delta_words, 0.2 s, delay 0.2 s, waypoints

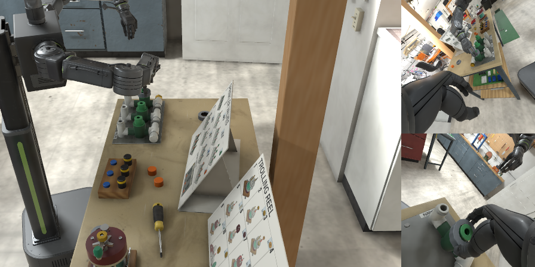R -240 911 1655, 0 100 0, -30 0 96, 52, tips 14 7 105, 20 72 105, 5 71 105, -8 35 47, -18 35 43. L -344 792 1988, 1 100 0, -58 0 82, 31, tips 13 -17 105, 20 -61 105, 6 -61 105, -9 -34 55, -18 -32 50. Base. Camera 995, 0 56 83, 100 -1 0

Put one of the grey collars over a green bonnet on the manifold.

R down 8 near 1 cw 1 close 15t500520497i499489500m500492499r499501500l500500500 L away 1 cw 1t500500500i500501500m500500500r500500499l500500500 B500500500
